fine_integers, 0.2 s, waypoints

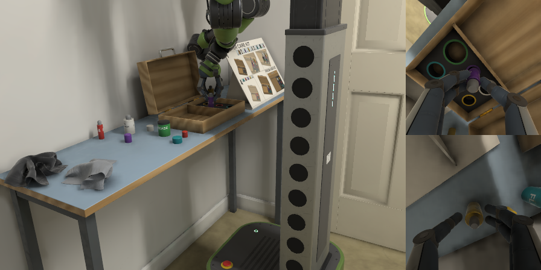R 483 -320 45, 0 1 -100, 43 90 1, 40, tips 0 -29 146, 12 28 147, -12 28 147. L 333 -81 77, 0 0 -100, 71 70 0, 15, tips 0 18 145, 12 -14 147, -12 -14 147. Base. Camera -477 1200 443, 53 -78 -33, -84 -54 -4
48260,-32023,4536,-6890,-30639,-99,3999,0,-2865,14579,1151,2843,14669,-1151,2844,14669,33324,-8055,7724,-12133,-28961,-4,1542,0,1835,14496,1152,-1407,14673,-1152,-1428,14658,0,0,0

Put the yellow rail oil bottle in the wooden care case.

48263,-32043,4531,-6890,-30640,-87,2992,0,-2257,14579,1151,2338,14669,-1152,2338,14669,33322,-8015,6707,-12143,-28960,6,45,0,599,14020,1151,-329,14277,-1151,-265,14185,-6,-11,0
